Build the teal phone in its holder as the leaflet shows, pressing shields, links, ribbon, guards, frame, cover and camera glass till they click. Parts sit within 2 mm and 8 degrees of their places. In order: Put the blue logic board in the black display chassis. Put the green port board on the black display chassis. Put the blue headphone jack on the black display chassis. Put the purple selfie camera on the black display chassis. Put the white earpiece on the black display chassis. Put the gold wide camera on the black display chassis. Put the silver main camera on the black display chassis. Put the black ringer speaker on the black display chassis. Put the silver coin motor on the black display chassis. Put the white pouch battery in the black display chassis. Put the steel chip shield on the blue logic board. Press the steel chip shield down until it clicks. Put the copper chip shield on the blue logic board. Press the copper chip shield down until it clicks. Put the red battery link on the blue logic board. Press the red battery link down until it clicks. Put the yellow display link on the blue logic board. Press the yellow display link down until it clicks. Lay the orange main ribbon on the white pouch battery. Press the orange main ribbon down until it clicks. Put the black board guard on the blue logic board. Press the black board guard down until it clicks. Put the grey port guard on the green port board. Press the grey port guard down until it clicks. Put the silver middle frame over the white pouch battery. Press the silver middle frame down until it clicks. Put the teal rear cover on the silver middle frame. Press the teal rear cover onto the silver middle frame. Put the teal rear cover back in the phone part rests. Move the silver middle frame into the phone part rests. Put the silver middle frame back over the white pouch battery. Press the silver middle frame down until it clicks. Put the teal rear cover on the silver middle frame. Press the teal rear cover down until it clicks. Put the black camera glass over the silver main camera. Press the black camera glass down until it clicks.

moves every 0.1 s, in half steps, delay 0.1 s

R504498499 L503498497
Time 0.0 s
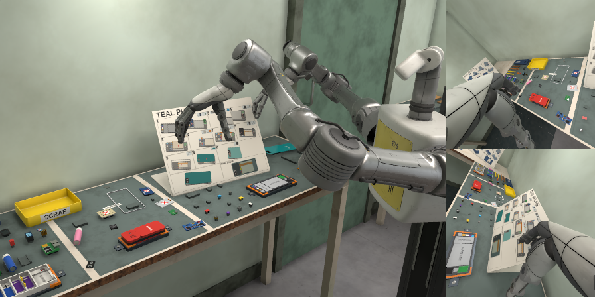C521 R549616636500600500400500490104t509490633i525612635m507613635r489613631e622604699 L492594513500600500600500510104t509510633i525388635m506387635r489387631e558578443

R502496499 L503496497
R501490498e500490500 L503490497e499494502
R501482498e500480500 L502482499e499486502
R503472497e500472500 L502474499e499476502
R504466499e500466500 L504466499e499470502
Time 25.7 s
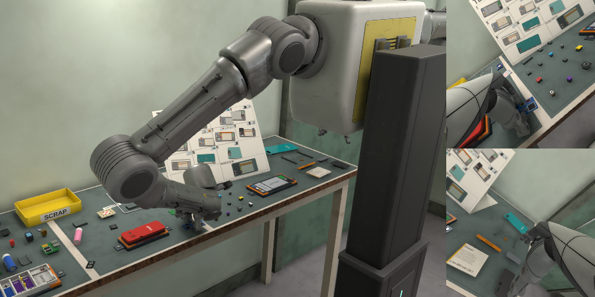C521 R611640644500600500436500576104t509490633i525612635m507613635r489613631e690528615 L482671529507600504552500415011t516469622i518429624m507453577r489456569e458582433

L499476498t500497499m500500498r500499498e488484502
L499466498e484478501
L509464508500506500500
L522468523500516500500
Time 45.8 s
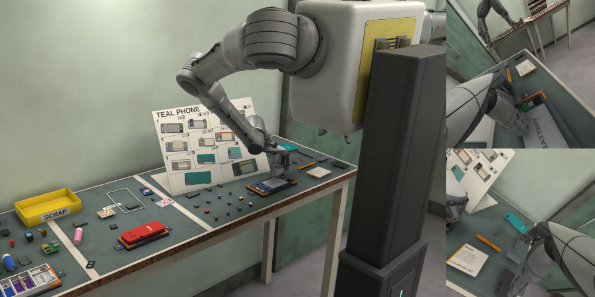C521 R611640644500600500436500576104t509490633i525612635m507613635r489613631e690528615 L557668612509599491426501432009t517468622i519431623m507453575r489455566e484563553

L499478496506500505500i499500500m500500503r500501503
L498468501509500508500i500501499m500500504r500501504
L495464504509500510500m500500504
L495468504509500510500r500500502
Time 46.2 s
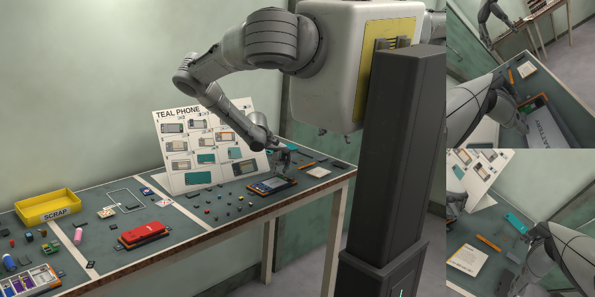C521 R611639644500600500436500576104t509490633i525612635m507613635r489613631e690528615 L557663612505600496426501432009t517468622i518431623m507453578r489456570e481561551

L496478501506500506500
L498486499503500503500
L498490499
hold
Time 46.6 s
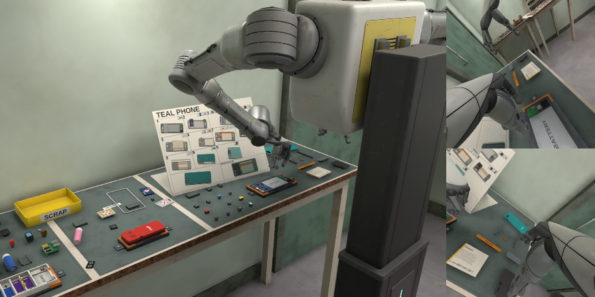C521 R611640644500600500436500576104t509490633i525612635m507613635r489613631e690528615 L556659613500600499426500432009t517468622i518431623m507453579r489456571e479560551

Lm500500501
hold
L501498498
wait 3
L503510495506502498500t500502500i500498500
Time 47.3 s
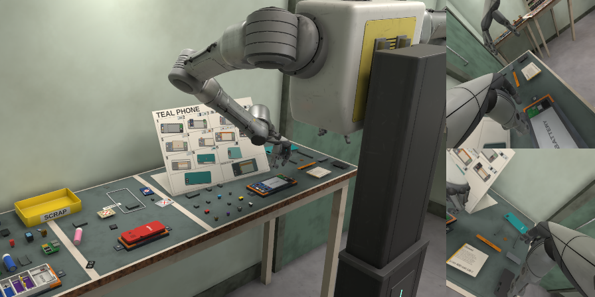C521 R611639644500600500436500576104t509490633i525612635m507613635r489613631e690528615 L556659613501600499426500432009t517468622i518431623m507454580r489456571e479560551

L508522491509506495500
L509532489512506490500
L507536489513506488500
L503532491509504489500
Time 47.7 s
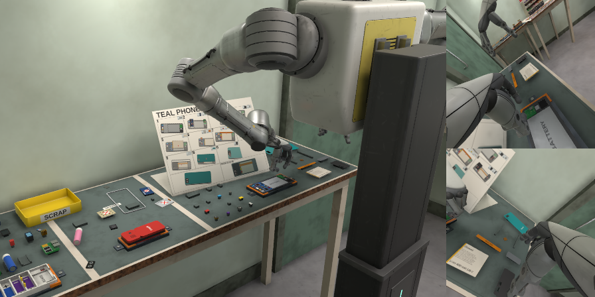C521 R611639644500600500436500576104t509490633i525612635m507613635r489613631e690528615 L557664613505600505424507435012t516469622i518429623m507453580r489456571e478571544

L502520493506500494500
L501508496505500496500
L499504498
L500500500
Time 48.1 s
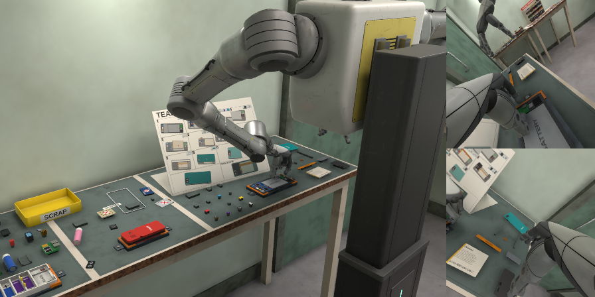C521 R611639644500600500436500576104t509490633i525612635m507613635r489613631e690528615 L558668612510599509424514436012t516469622i518429623m507453580r489456571e478577540

L504500501
hold
L504498499
L504500501
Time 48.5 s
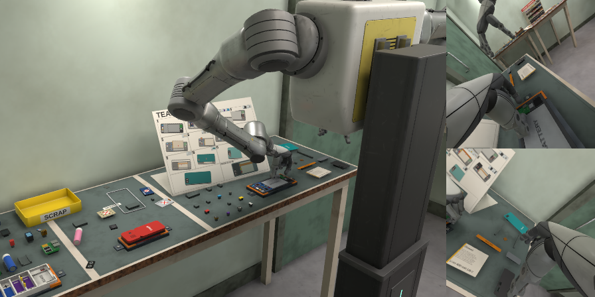C521 R611639644500600500436500576104t509490633i525612635m507613635r489613631e690528615 L558668612510599510424514436013t516470622i518429623m507453580r489456571e479577541

L504500501
L504500501
hold
hold
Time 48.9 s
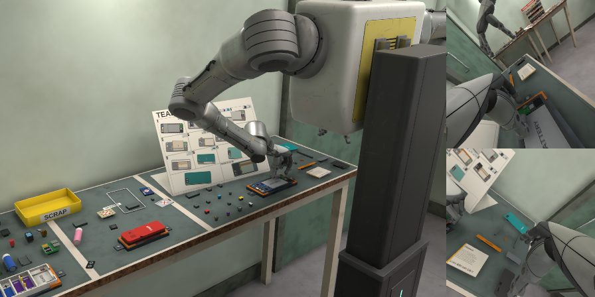C521 R611639644500600500436500576104t509490633i525612635m507613635r489613631e690528615 L559668613510599510424514436015t516472622i518429623m507453580r489456571e479577541

Lt501496500
L499500496t501495501
L496500495
L498496494498500499500
L501492496496500501500t501496500
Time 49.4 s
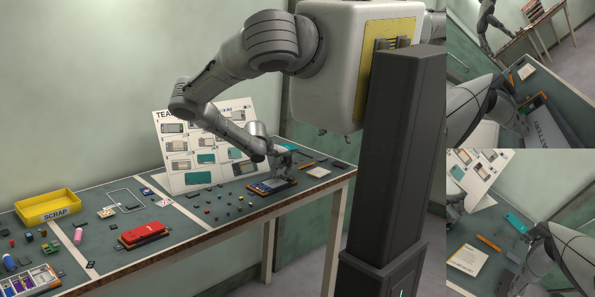C521 R611640644500600500436500576104t509490633i525612635m507613635r489613631e690528615 L558668612510599509424514436013t516470623i518429623m507453580r489456571e479576541

L501486498495500504500
L500478500495500506500
L494468502492500509500t500502499
L490464503491500511500
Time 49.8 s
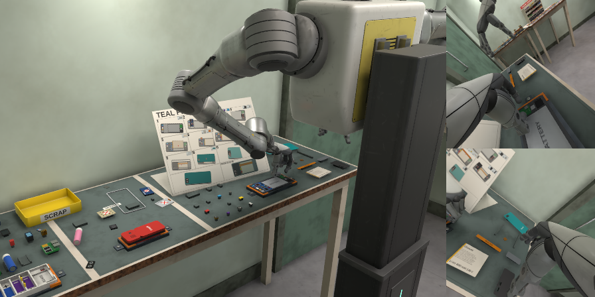C521 R611640644500600500436500576104t509490633i525612635m507613635r489613631e690528615 L558665612507600506424509436009t517467623i518429623m507453580r489456571e479569546

L491468505492500509500
L494480502494500506500t500502500
L494486500
L495492497497500503500
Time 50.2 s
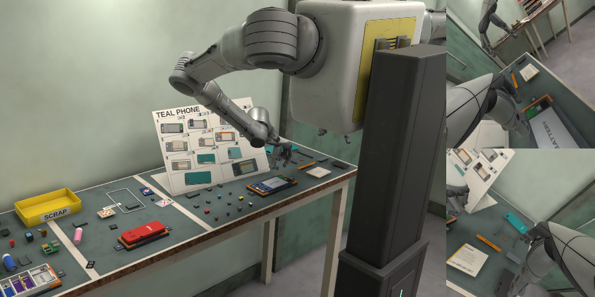C521 R611640644500600500436500576104t509490633i525612635m507613635r489613631e690528615 L556659614501600500424501435012t516469622i518429623m507453580r489456571e480559552

hold
L501496498
hold
hold
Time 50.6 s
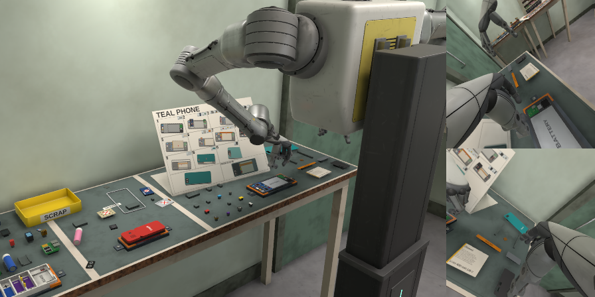C521 R611639644500600500436500576104t509490633i525612635m507613635r489613631e690528615 L556659614500600499424500435013t516470622i518429623m507453580r489456571e480558553

hold
L490498488502492499500t501497500i500503500e488508489
L477498480502482499500t501496500i500504500e473526473
L463500469500472500500t501496500i500504500e455542449
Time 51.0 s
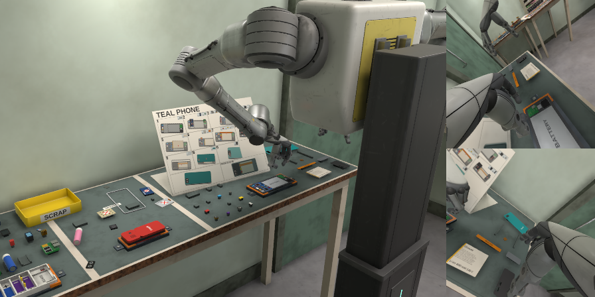C521 R611640644500600500436500576104t509490633i525612635m507613635r489613631e690528615 L554659612500600500428500431010t517468622i518431623m507453580r489456571e477560550

L455500462500466500500t500496499i500504499e451552435
L452500458500462500500t502484495i503516493m500500497r500500498
L450500459500460500500t500499500i500501500m500499500r500500501
L450500459501460502500t500490498i501509497m500500499r500500499
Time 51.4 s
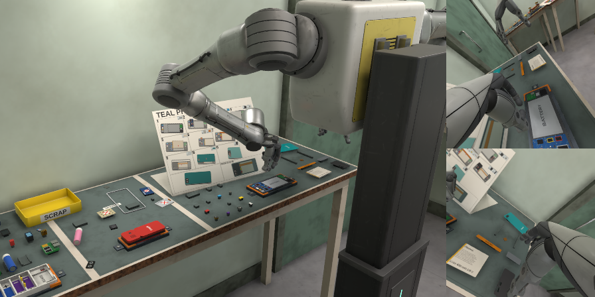C521 R611639644500600500436500576104t509490633i525612635m507613635r489613631e690528615 L544659605501600500448500415000t519457619i520442620m507453579r489456570e467570535

L450500459501460502500t498507503i498492504m500500502r500500501
L452502460500462500500e477538438
L452502460500462500500e480532441
L450502459500460500500e482530443
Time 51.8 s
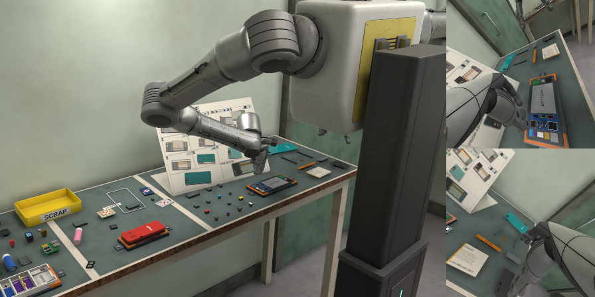C521 R611640644500600500436500576104t509490633i525612635m507613635r489613631e690528615 L534659597501600500473500404003t517464622i518435623m507453580r489456571e461579521

L450500459501460502500
L452500458501462502500
L452500460500462500500
L452500458500460500500e493522450
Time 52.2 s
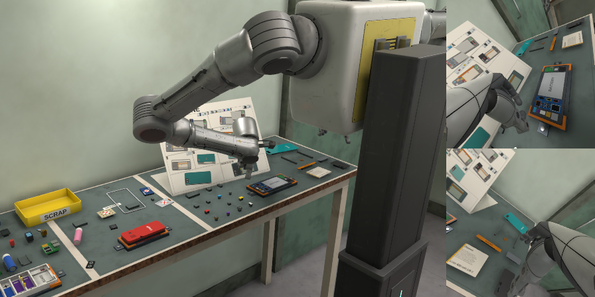C521 R611639644500600500436500576104t509490633i525612635m507613635r489613631e690528615 L523659589501600500502500400004t517464622i518434624m507453580r489456571e458585509

L452500458501460502500e494518454
L452500458501460502500
L450502461500462500500
L452500460498462501500
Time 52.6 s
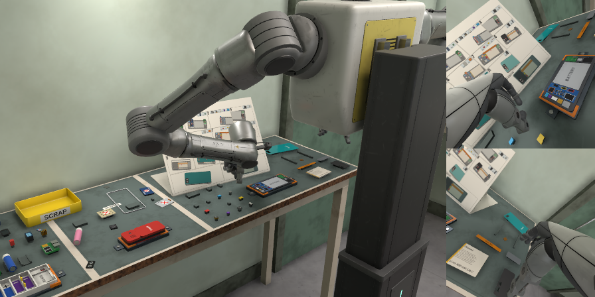C521 R611640644500600500436500576104t509490633i525612635m507613635r489613631e690528615 L513659581501600501530500405004t517464622i518434624m507453580r489456571e456589498

L450500461499460502500e500514460
L452500458501460502500e501512462
L452500460501462502500
L463500469500470500500
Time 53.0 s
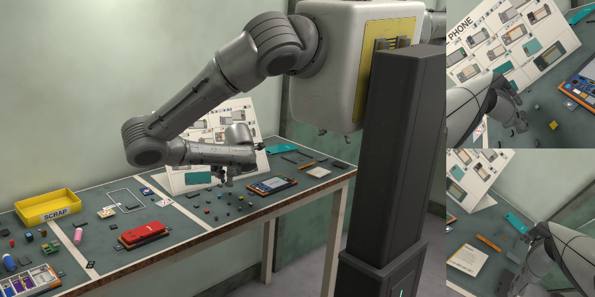C521 R611640644500600500436500576104t509490633i525612635m507613635r489613631e690528615 L503659574500600501555500416004t517464622i518434624m507453580r489456571e456591489

L475500478500480500500
L486500488500488500500
L491500492499492502500
L496498495
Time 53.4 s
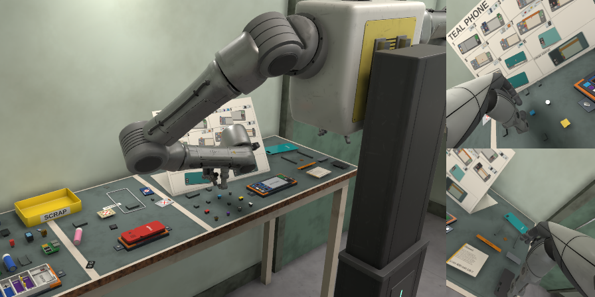C521 R611639644500600500436500576104t509490633i525612635m507613635r489613631e690528615 L499660571500600500564500423004t517464622i518434624m507453580r489456571e457593486

L498498494500498500500
hold
hold
hold
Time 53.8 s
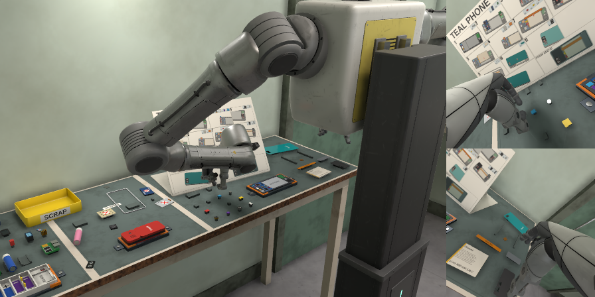C521 R611639644500600500436500576104t509490633i525612635m507613635r489613631e690528615 L499660570500600500565500424004t517464622i518434624m507453580r489456571e457593485

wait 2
L505508503
L508520506501498502500
L512532507501494502500e520518517
L511538507500494500500
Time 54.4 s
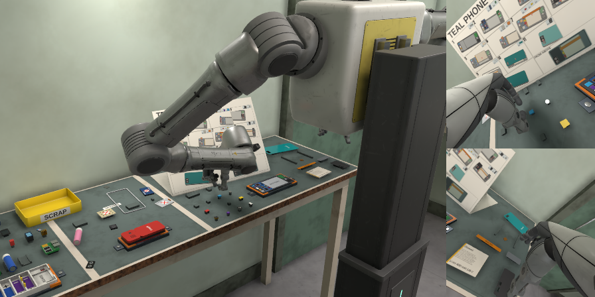C521 R611639644500600500436500576104t509490633i525612635m507613635r489613631e690528615 L500662572499600500565500424004t517464622i518434624m507453580r489456571e459595487

L507532504
L502522499500498500500
L501510498
L501506496
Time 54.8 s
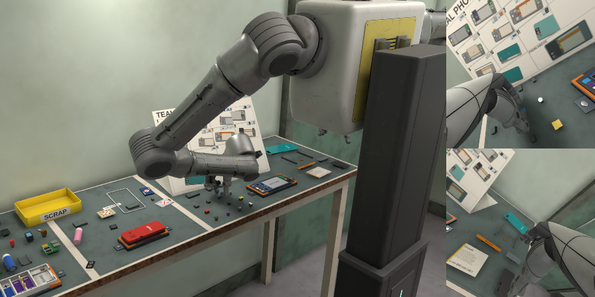C521 R611640644500600500436500576104t509490633i525612635m507613635r489613631e690528615 L501669573500600500567500426004t517464622i518434624m507453580r489456571e462598488

hold
L499500498
hold
hold
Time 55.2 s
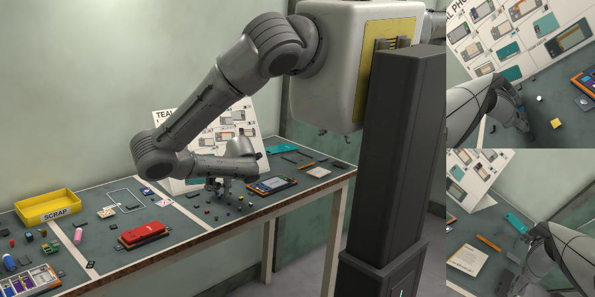C521 R611639644500600500436500576104t509490633i525612635m507613635r489613631e690528615 L501669573500600500567500426004t517464622i518434624m507453580r489456571e462598488

Lt500498500i500502500
Lt501495500i501505500
Lt501495500
Lt501495500i501505500
Lt501495500i500505500
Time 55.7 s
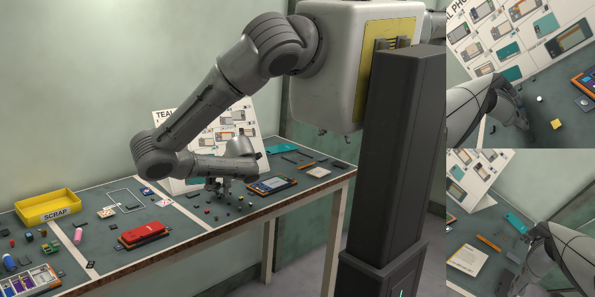C521 R611639644500600500436500576104t509490633i525612635m507613635r489613631e690528615 L501669573500600500567500426000t518460623i519438624m507453580r489456571e462598488

Lt501495500i500505500
Lt500498499i500502499m499500499
Lm500500498r500500498
Lm500500497
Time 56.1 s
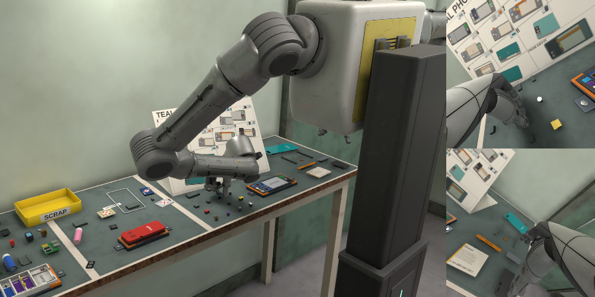C521 R611639644500600500436500576104t509490633i525612635m507613635r489613631e690528615 L501669573500600500567500426000t518458623i519440624m507453580r489456571e462598488

L501498496m500500497r500500497
L501494496
L499486498
L500480500502500499500
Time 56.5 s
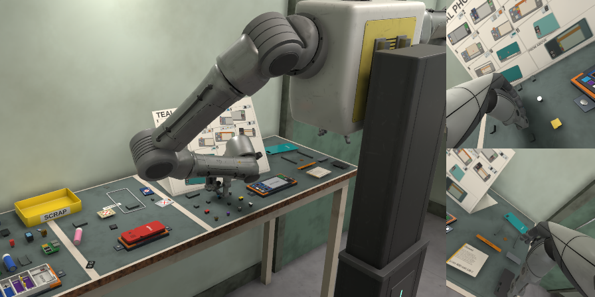C521 R611640644500600500436500576104t509490633i525612635m507613635r489613631e690528615 L501668572500600500567500426000t518458622i519440624m507453577r489456568e462597488

L502474499504500499500
L509470501508498498500e496496501
L529476514512496498500e510508512
L551486528516496497500e530524522
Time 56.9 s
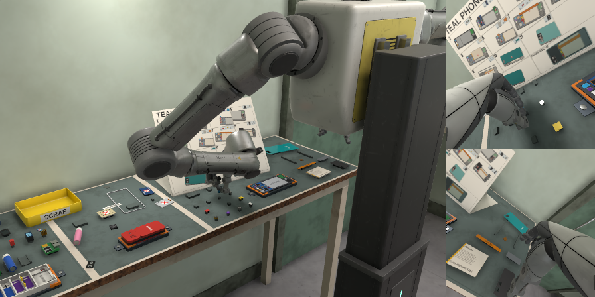C521 R611639644500600500436500576104t509490633i525612635m507613635r489613631e690528615 L502663573501600504568502427000t518458622i519440624m507453577r489456568e462597488

L571494541522494495500e551538528
L582496548524494495500e562544533
L589500550525492494500e570544537
L584500550525492494500e569540535
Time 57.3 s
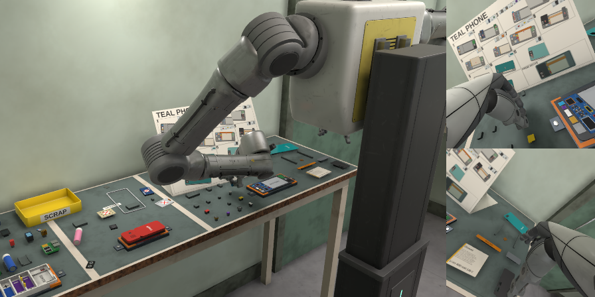C521 R611640644500600500436500576104t509490633i525612635m507613635r489613631e690528615 L517662583503598518571510430000t518458622i519440624m507453577r489456568e474606494

L566500538521494494500e556528527
L546502526515496495500e539518517
L525502513e522510510
L514504506506500498500
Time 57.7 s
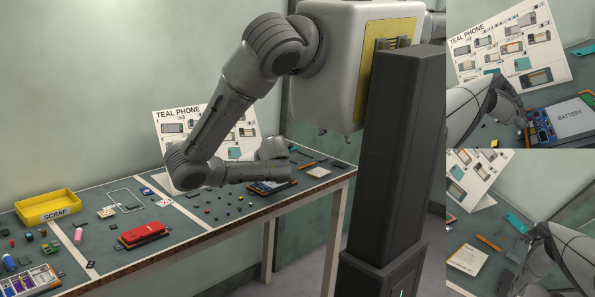C521 R611640644500600500436500576104t509490633i525612635m507613635r489613631e690528615 L530662591506595531574516435000t518458622i519440624m507453577r489456568e483610499

L504504501
hold
hold
hold
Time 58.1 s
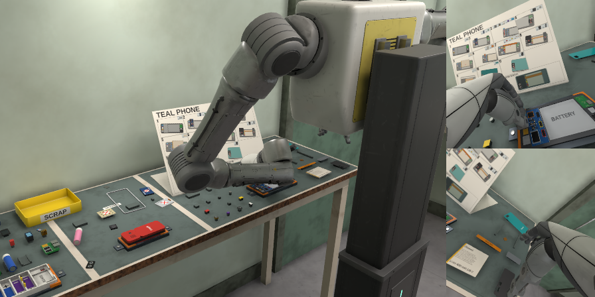C521 R611639644500600500436500576104t509490633i525612635m507613635r489613631e690528615 L531663592506594532574517435000t518458622i519440624m507453577r489456568e484611498

hold
hold
L499500498
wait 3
L499506498
L499512498499500498500
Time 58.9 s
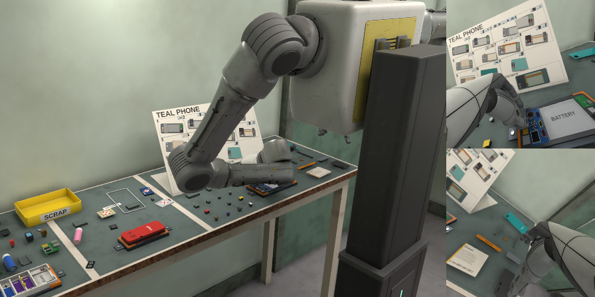C521 R611639644500600500436500576104t509490633i525612635m507613635r489613631e690528615 L531663592506594532574517435000t518458622i519440624m507453577r489456568e484611498

L499514496
L499512496
L499510498
L501506498500500500500
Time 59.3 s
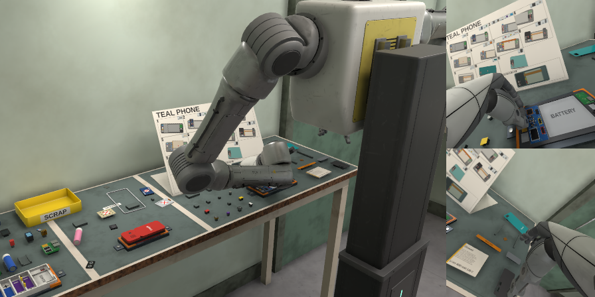C521 R611639644500600500436500576104t509490633i525612635m507613635r489613631e690528615 L531667592507595532575516435000t518458622i519440624m507453577r489456568e484611498

L498502494
L496500493499500502500
L497500497489500512500e507496523
L502500499481498520500
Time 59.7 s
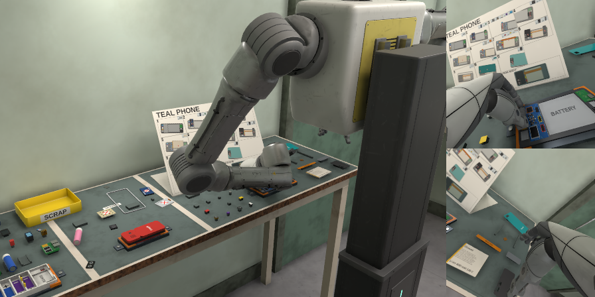C521 R611639644500600500436500576104t509490633i525612635m507613635r489613631e690528615 L530667591506595531574516435000t518458622i519440624m507453577r489456568e485611499

L506498500480498523500
L508498498482498518500t499498500m500500499
L504500499481498506500t499498500
L500500500478498496500t499499500e506492525
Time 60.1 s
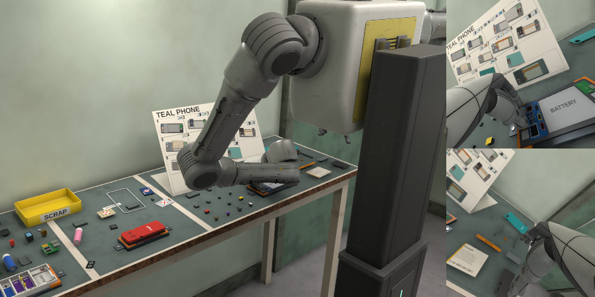C521 R611640644500600500436500576104t509490633i525612635m507613635r489613631e690528615 L531668591493598516573516434000t518457622i519439624m507453576r489456568e490611505

L499502502479500492500
L499502502481500491500
Lt500499499
Li500501500
